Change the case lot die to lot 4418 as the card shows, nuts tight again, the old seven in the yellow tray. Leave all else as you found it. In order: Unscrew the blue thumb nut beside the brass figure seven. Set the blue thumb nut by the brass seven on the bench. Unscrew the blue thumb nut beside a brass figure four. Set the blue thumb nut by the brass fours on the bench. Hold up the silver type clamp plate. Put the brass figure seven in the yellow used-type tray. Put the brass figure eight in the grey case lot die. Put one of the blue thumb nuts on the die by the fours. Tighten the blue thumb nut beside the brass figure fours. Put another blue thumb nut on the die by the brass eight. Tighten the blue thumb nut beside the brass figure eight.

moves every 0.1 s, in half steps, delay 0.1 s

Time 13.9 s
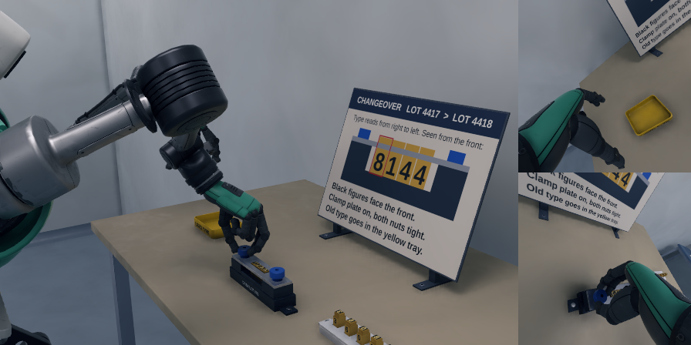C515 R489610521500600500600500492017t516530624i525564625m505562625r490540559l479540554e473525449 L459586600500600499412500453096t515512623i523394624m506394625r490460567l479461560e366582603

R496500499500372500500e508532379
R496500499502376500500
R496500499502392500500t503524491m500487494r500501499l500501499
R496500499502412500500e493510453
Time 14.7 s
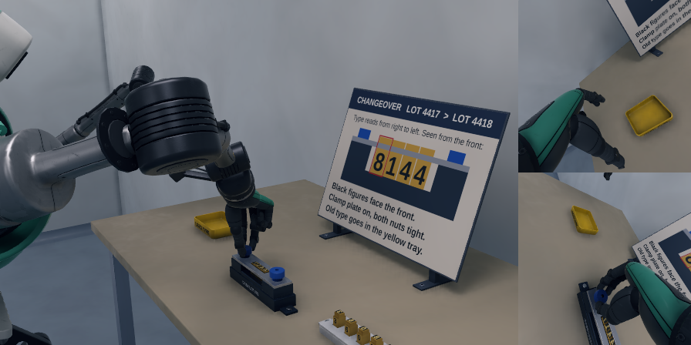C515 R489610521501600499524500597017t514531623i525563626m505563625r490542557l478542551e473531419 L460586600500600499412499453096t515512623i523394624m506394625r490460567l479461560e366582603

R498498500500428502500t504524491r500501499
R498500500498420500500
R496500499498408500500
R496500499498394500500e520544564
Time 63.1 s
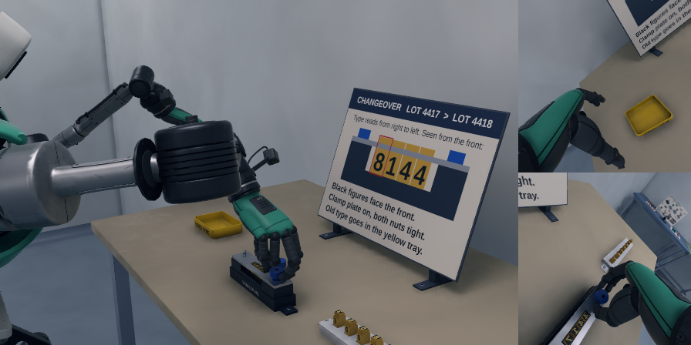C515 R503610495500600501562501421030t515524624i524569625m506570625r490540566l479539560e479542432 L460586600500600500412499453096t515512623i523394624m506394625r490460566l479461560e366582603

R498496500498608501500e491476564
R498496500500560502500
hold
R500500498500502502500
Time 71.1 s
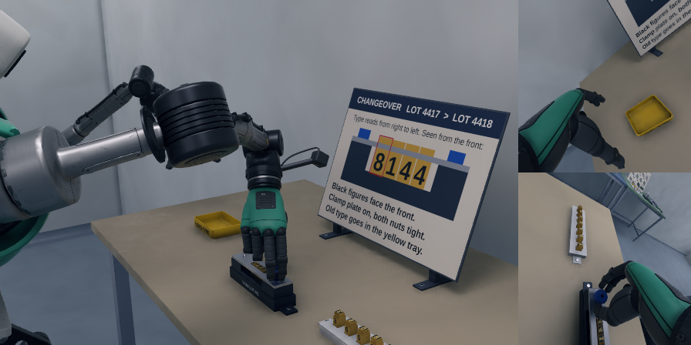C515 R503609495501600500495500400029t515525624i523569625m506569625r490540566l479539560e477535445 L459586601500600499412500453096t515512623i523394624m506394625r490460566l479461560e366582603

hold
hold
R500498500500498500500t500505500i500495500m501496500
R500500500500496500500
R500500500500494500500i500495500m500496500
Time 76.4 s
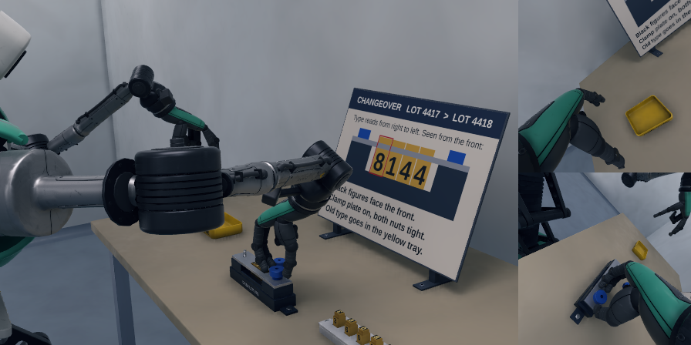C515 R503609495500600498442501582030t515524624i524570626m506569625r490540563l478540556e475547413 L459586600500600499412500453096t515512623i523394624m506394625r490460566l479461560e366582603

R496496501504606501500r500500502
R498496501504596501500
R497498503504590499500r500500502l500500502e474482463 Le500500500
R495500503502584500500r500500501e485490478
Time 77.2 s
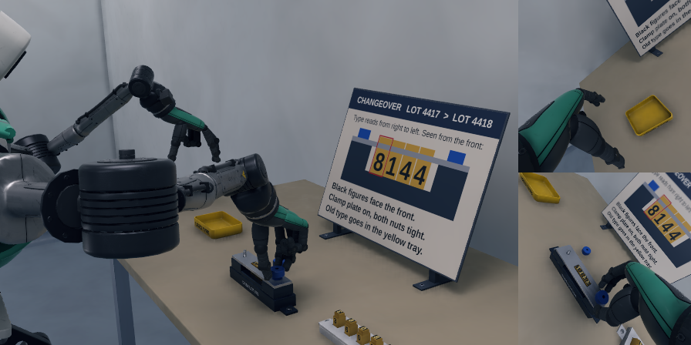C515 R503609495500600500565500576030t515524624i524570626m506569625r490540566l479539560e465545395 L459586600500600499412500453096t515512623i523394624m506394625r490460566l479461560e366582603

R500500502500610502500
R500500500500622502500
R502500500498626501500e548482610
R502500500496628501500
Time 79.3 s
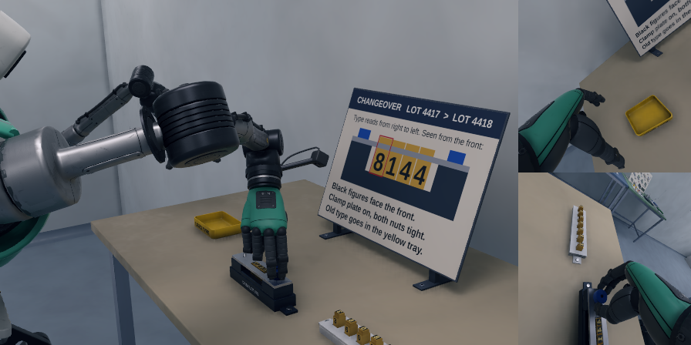C515 R503609495500600500500500400022t515527625i524565626m506564626r490540566l479539560e477535445 L459586600500600499412500453096t515512623i523394624m506394625r490460566l479461560e366582603

R500500500500434500500t502526491i498487495m499491495r500500497e495478476
R500500500500398498500t503528490i498484495m499488495l500500497
R498498500500376498500r500500497e490468436
R498498500500372498500r500500497l501501498
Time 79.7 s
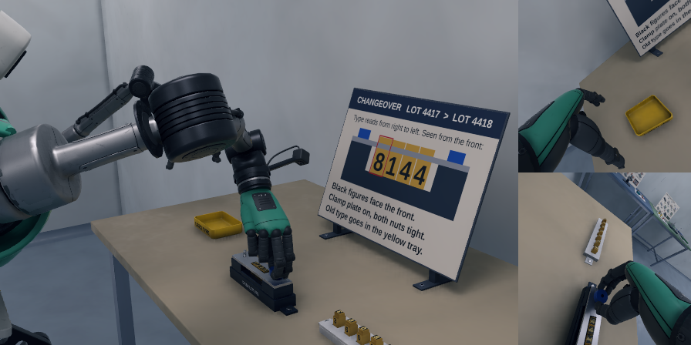C515 R503609495500600500541500409018t515530624i524564625m506563624r490540564l479540558e477532440 L460586601500600499412500453096t515512623i523394624m506394625r490460566l479461560e366582603

R498498501500372500500r500500497l501501498
R498498501500372500500i497484494r500500497l501501498e485524381
R497498503500372500500e479552370
R497498503500372498500t502525490r500501497l500500498
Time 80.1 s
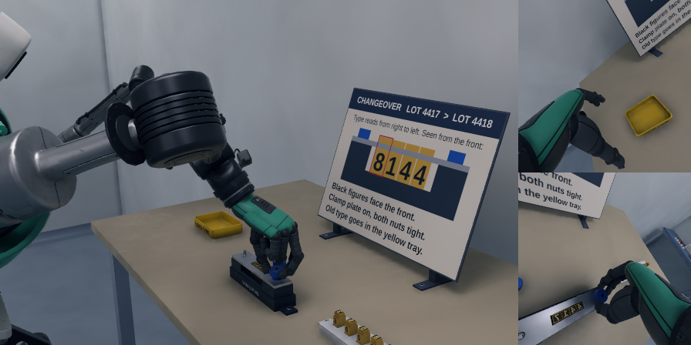C515 R503609495499600500597500474018t515531624i524564626m505563625r490540560l479541555e474531421 L460586600500600499412500453096t515512623i523394624m506394625r490460566l479461560e366582603

R497498503502378499500
R495496503502386499500t503525490l500500498e460530417
R495496503502398499500m500487494r499501498
R497496503502408499500
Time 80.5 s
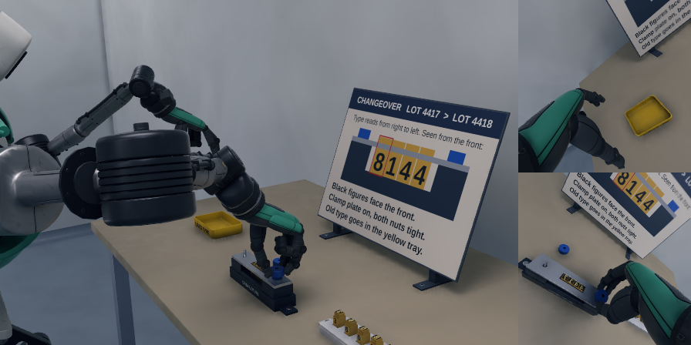C515 R503609495500600499583501555018t513531624i524564625m505564625r491541558l479541553e467540399 L460586600500600499412500453096t515512623i523394624m506394625r490460566l479461560e366582603

R497496503502416500500t505525490r499501499l500501499
R499496504502418500500
R499496504502418500500
R499496504502418500500
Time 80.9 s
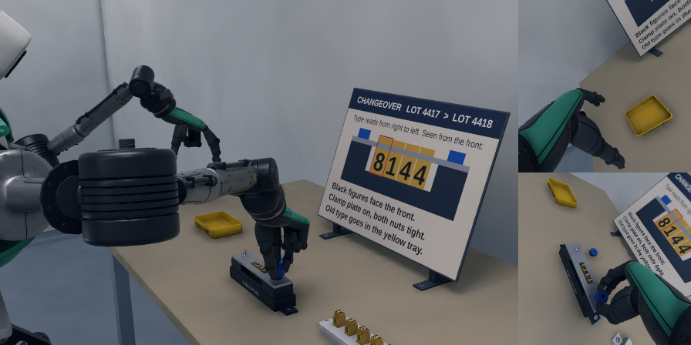C515 R503610495501600499536501593018t513530624i524563625m505563625r490542556l478542551e465543395 L460586600500600500412499453096t515512623i523394624m506394625r490460566l479461560e366582603

R497496503500414502500
R498496501498400501500
R498496501498388501500e543508578
R498496501500378502500
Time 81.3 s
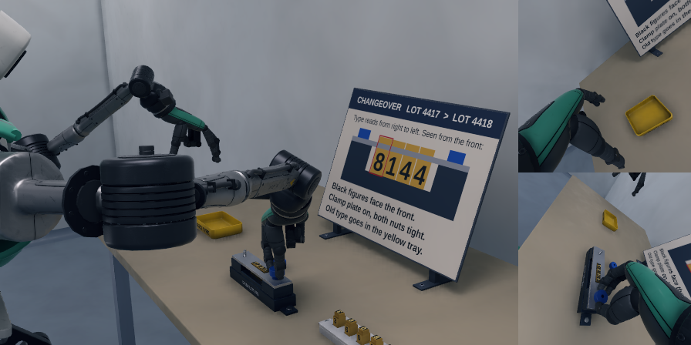C515 R503609495501600499476501597018t514530624i524563625m505562624r490542556l478542551e469546402 L460586600500600500412500453096t515512623i523394624m506394625r490460566l479461560e366582603

R498496501500374500500e542502610
R498498501500372500500
R498498501498370500500t504527490m500489495r500501500e524502619
R498498500498370500500
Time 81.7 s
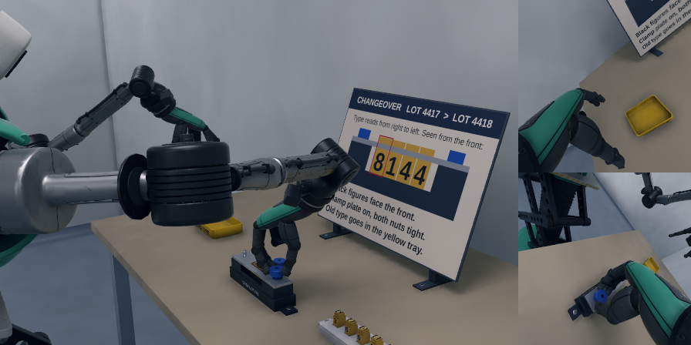C515 R503609495501600500411500545018t515530624i524563625m505562624r490542556l478542551e478547422 L460586600500600500412500453096t515512623i523394624m506394625r490460566l479461560e366582603

R498498500497370497500e506494598
R498498500497372497500
R500498498497382497500e496482561
R500498498496426499500
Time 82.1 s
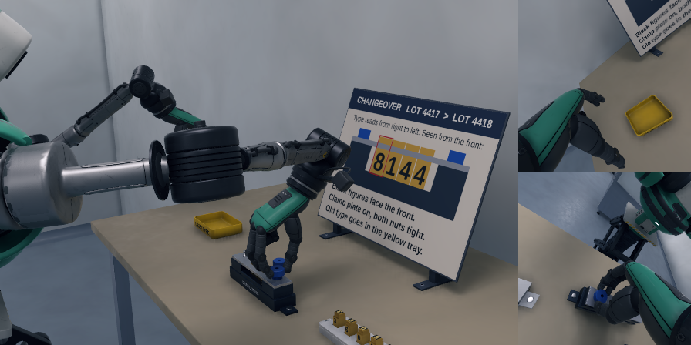C515 R503609495500600501409501459018t516530624i524563625m505562624r490543556l478542551e480547441 L460586601500600499412499453096t515512623i523394624m506394625r490460566l479461560e366582603

R500498498496470499500t501527490m500490496
hold
Rt499519494i498489497m501494498r500500499l500500499
hold
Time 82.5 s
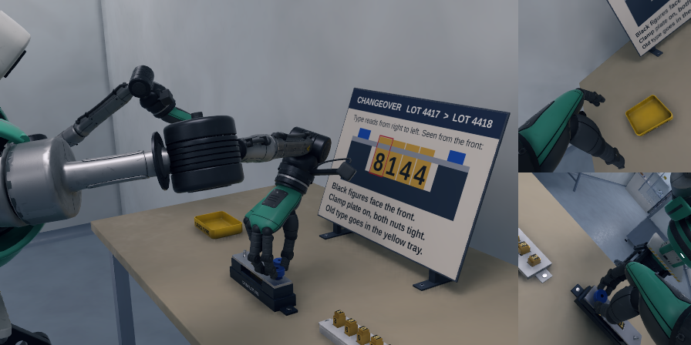C515 R503609495500600500427500431018t516530624i524563625m505562624r490543556l478542551e479545445 L459586600500600499412500453096t515512623i523394624m506394625r490460566l479461560e366582603

hold
R500498498500504500500t501513496i498492498m500495498
R500498500500510500500t500504499i499498499m500498499
R500498500500522500500t501500500i500501500m499500500
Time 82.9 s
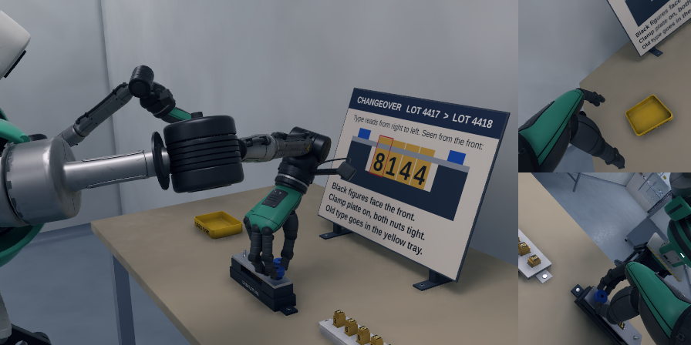C515 R503609495500600500427500432019t515529624i524563626m507563625r490543555l478542550e479545445 L459586600500600499412500453096t515512623i523394624m506394625r490460566l479461560e366582603

R500498500500538498500t501499500i500501500m500501500
R500500500502572500500t501499500i500502500m500502500
R500500498502604500500t501498500i500502500m500502500e503506445
R500500498501622502500t501496500i500504500m500504500r500499502l500500501
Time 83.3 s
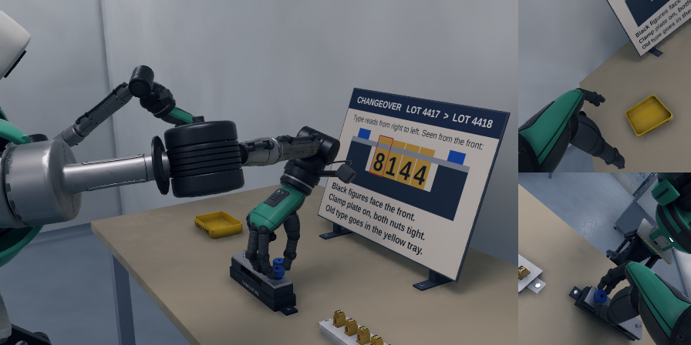C515 R503609496501600500411500455023t515527624i524566626m506565625r490543555l478542550e480547442 L459586600500600499412500453096t515512623i523394624m506394625r490460566l479461560e366582603

R500496498502626500500r500499503l500499503e494500402
R499498498504628501500t500498500r500498507l501498506
R498496500504628501500i499500500m500501500r500500505l501499504e475494381
R498496500503628503500r500499503l501498503
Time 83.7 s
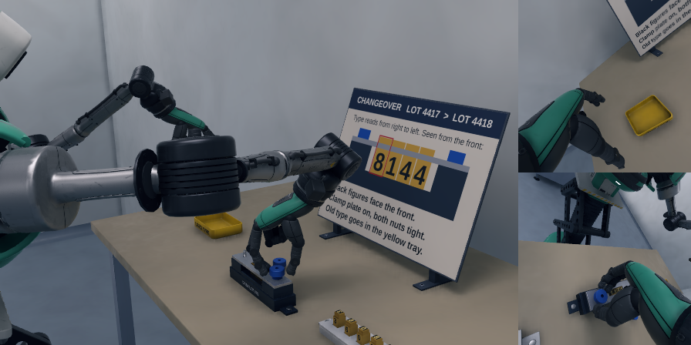C515 R503609495501600499407501537030t515524624i524570626m506569625r490541559l478540554e478547425 L459586600500600499412499453096t515512623i523394624m506394625r490460566l479461560e366582603

R498496500503626503500r500500502l501499503
R496500499504618501500r500500502e456488407
R498498501504608501500r500500502
R497496503504598499500r500500502l500500501
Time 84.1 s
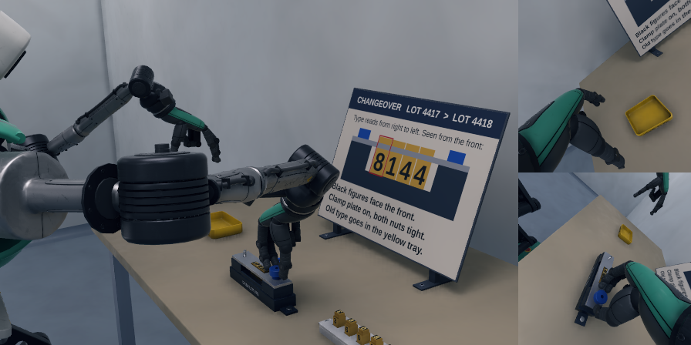C515 R503609495500600498468501595030t515524624i523569626m506569625r490541563l479539558e471546404 L459586600500600499412499453096t515512623i523394624m506394625r490460566l479461560e366582603

R496500501504588501500l500500501
R496498501502582500500r500500502
R496500501502582500500e492506484
R498500501500584500500e499516496 Le504506501
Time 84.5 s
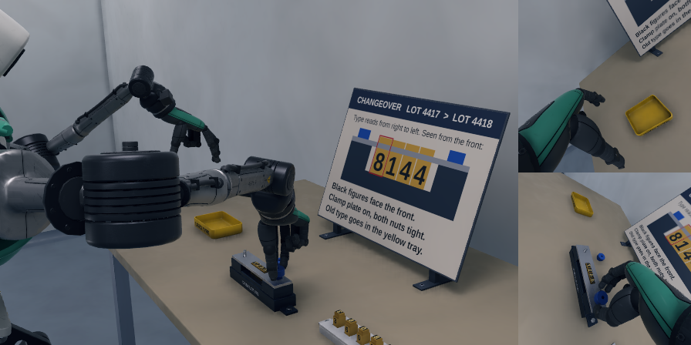C515 R503609495499600500530501595030t515524624i523569626m506569625r490541565l479539559e465543396 L459586600500600499412499453096t515512623i523394624m506394625r490460566l479461560e366582603

R498502500500586500500
R500496500500594500500
R498500500500606502500
R500500502498618501500
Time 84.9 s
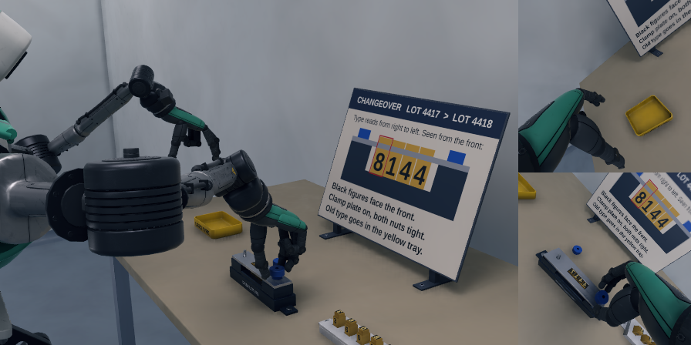C515 R503609495500600500579500561030t515524624i523569626m506569625r490541566l479539559e466545397 L460586600500600500412500453096t515512623i523394624m506394625r490460566l479461560e366582603

R501500502498624501500e549478606
R502502500498626500500
R500500500498628500500e536490619
R498500500498628501500
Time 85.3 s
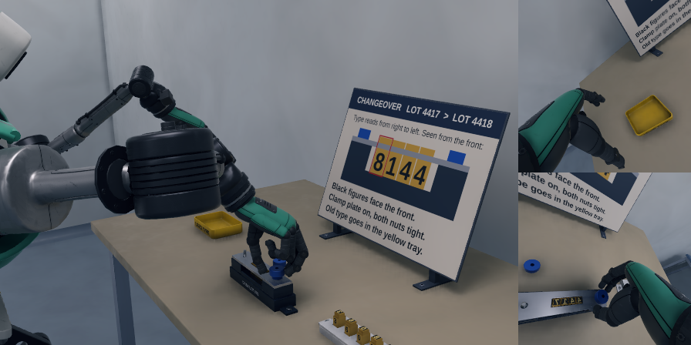C515 R503609495500600502599500483030t515524624i523569626m506569625r490541566l479539559e475542415 L459586600500600500412500453096t515512623i523394624m506394625r490460566l479461560e366582603

R498500500497628503500e514484614
R496502499497626505500e502468603
R498498500497626503500e492452595
R498496501498606501500e489462573
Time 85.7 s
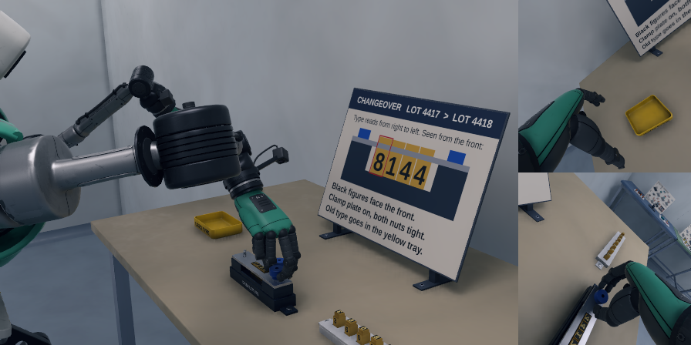C515 R503609495500600501550501413030t515524624i523569626m506569625r490541566l479539559e478539436 L459586600500600500412500453096t515512623i523394624m506394625r490460566l479461560e366582603

R500496500498560501500
R498496500500520502500
hold
R498500500
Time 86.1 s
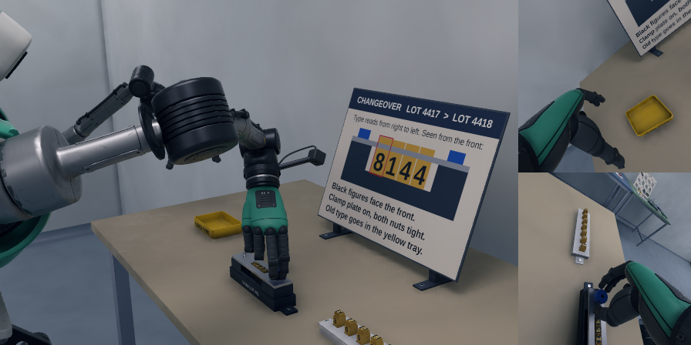C515 R503609495500600500504500400030t515524624i523569626m506569625r490541566l479539559e477534445 L460586601500600499412500453096t515512623i523394624m506394625r490460566l479461560e366582603

Rt500502500i500496500m500498500
R500500502500498500500t500505500i500494500m500495500
R500500500500496500500i500493500m500495500
R500500500500494500500t499505500i500498499m500495500
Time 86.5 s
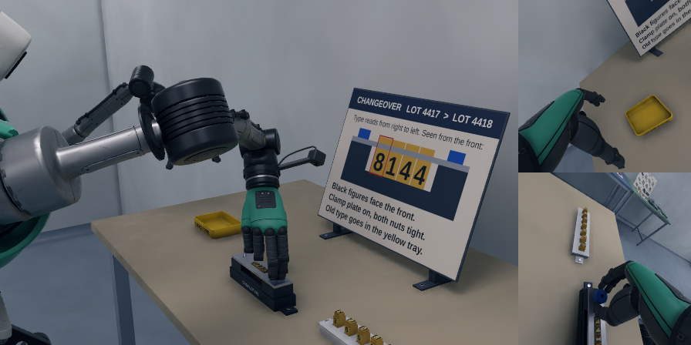C515 R503609495500600500504500400026t516526624i523566626m506567625r490541566l479539559e477534445 L459586600500600499412500453096t515512623i523394624m506394625r490460566l479461560e366582603

R500500500500490500500t499502500i500499499m500495500
R500500500500482500500t500504499i500494499m500498499
R500500500500468500500t501514496i499489498m500494497r500500498l500501498
R500500500500434500500t502520493i498486496m500491495r500500497l501500497e494476472
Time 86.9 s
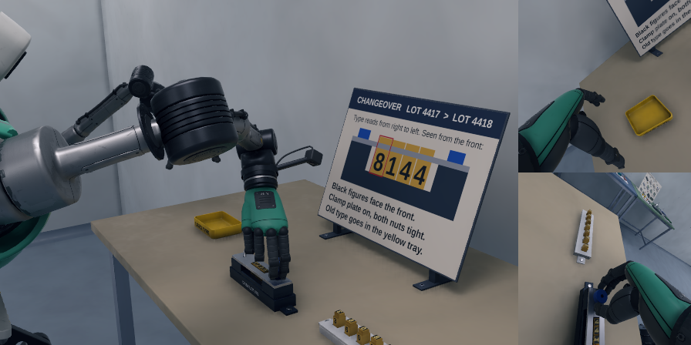C515 R503609495500600500512500401021t515528625i524565626m506563626r490541566l479539559e477534444 L459586600500600499412500453096t515512623i523394624m506394625r490460566l479461560e366582603

R500498500500400500500l501500497
R498498501500378498500t502521493i498486495m500490496r500500497l501500497e490470430
R498498501500374498500t502524492i498485495m499489496r500500497
R498498501500374498500t503526490i497483494m499488495l500500498e488510392
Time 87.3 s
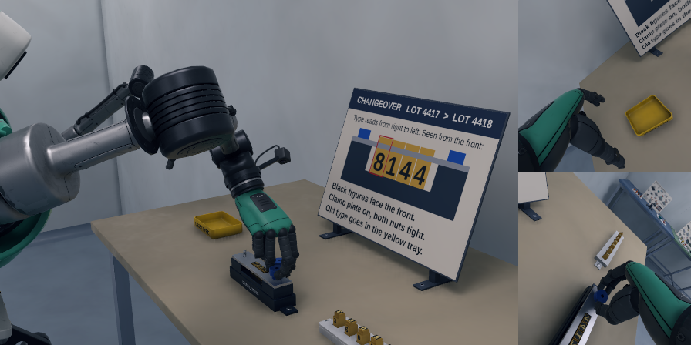C515 R503609495500600500566500425018t515529624i524563626m506563625r490541563l479539556e476529435 L459586600500600499412499453096t515512623i523394624m506394625r490460566l479461560e366582603

R497498503500374500500t503527490m499487495r500500497l500500498e486542376
R497498503500374500500l500500498
R495498503502374499500m500487494r500501497l500501498e464560372
R495496503502382499500
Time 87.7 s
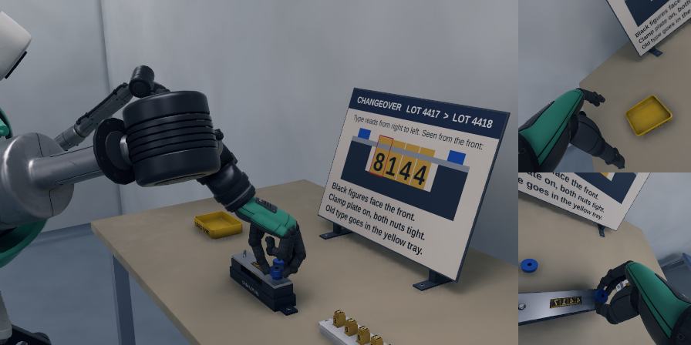C515 R503609495499600499600501502018t515530624i524563626m505563625r490540559l479539553e472534413 L460586600500600499412499453096t515512623i523394624m506394625r490460566l479461560e366582603

R495496503502392499500
R495496503502400499500r499501498l500501499
R495496503504410499500
R497496503502416500500
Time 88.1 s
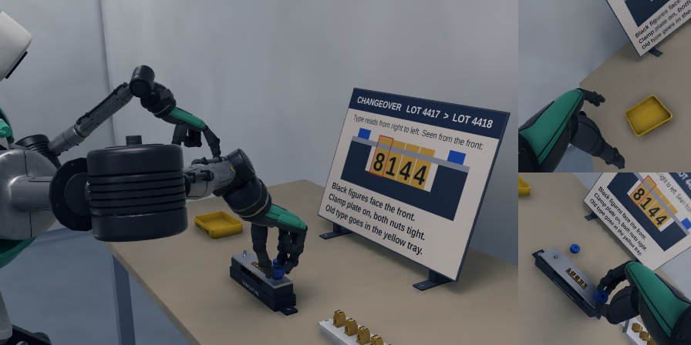C515 R503609495501600499570501571018t514530624i524563626m505563625r490542557l479540552e466542396 L460586600500600499412499453096t515512623i523394624m506394625r490460566l479461560e366582603

R497496503502418500500e503498505 Le500500500
R497496503500418500500
R497496503500418500500
R500496502500412502500
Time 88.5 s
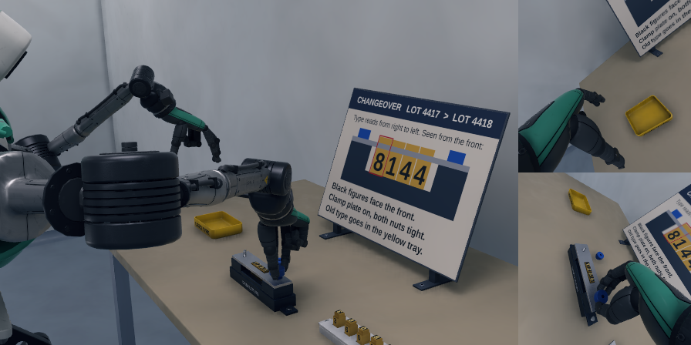C515 R503609495501600499519501598018t514530624i524563626m506563625r490542556l478541551e465543396 L460586600500600500412500453096t515512623i523394624m506394625r490460566l479461560e366582603

R500496502500398502500
R498496501500386502500e543508580
R498498501500378500500
R498496501500374500500e539500612
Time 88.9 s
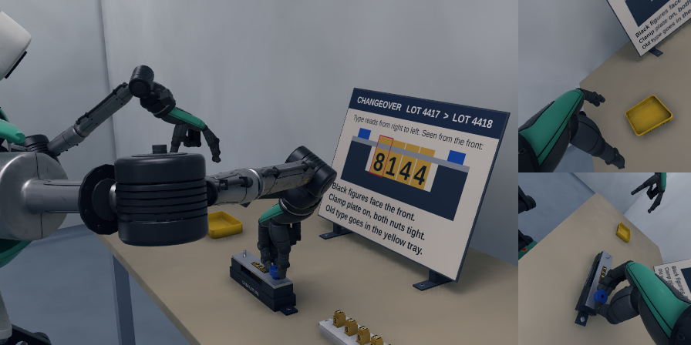C515 R503609495500600499453501588018t515530624i524563626m506562625r490542556l478541551e472546407 L460586600500600500412500453096t515512623i523394624m506394625r490460566l479461560e366582603

R498496501498372500500
R498496500499372498500
R498494500499374498500e514496608
R500496500497374497500
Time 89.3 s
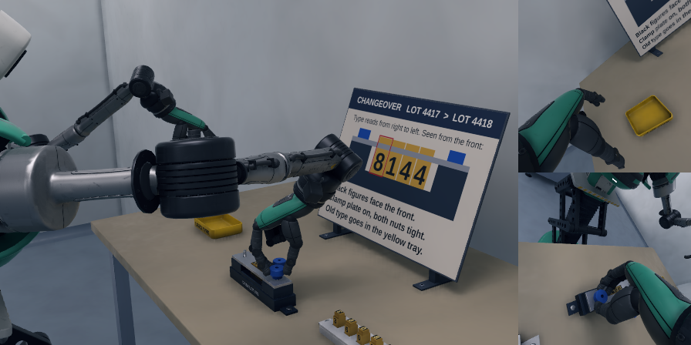C515 R503609495500600501402500520018t516530624i524563626m506562625r490542556l478541551e479547428 L460586600500600500412500453096t515512623i523394624m506394625r490460566l479461560e366582603

R500496500497374497500
R500498500496388499500e495486554
R500498498496430499500
hold
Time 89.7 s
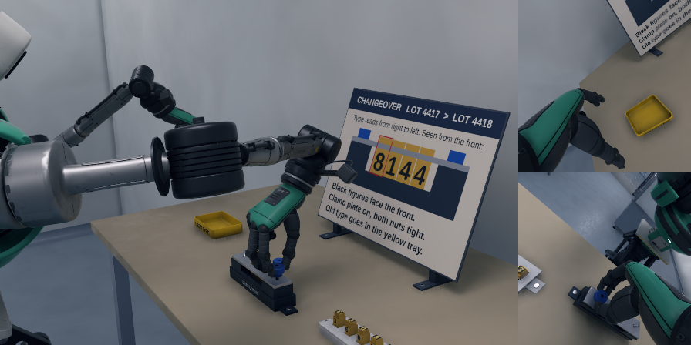C515 R503608495499600501420500440018t516530624i524563626m506562625r490542556l478541551e479545443 L460586600500600500412500453096t515512623i523394624m506394625r490460566l479461560e366582603

hold
hold
R500496500
R500490500t502528489i497483494m500489495r500501499l500501500
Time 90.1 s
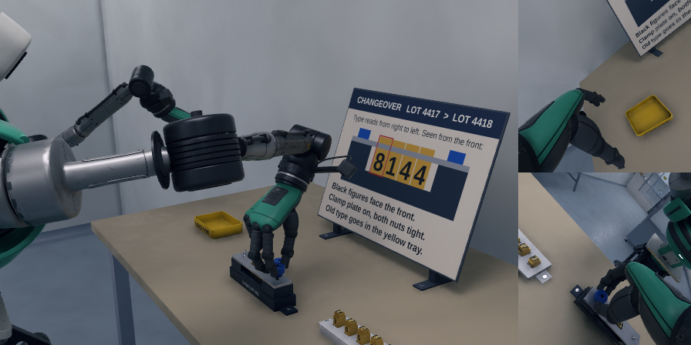C515 R503608495499600500427500431018t516530624i524563626m506562625r490542556l478541551e479544445 L459586600500600499412500453096t515512623i523394624m506394625r490460566l479461560e366582603

R500484500
R500480500500504500500
R502482500500526500500
R506486501500554500500
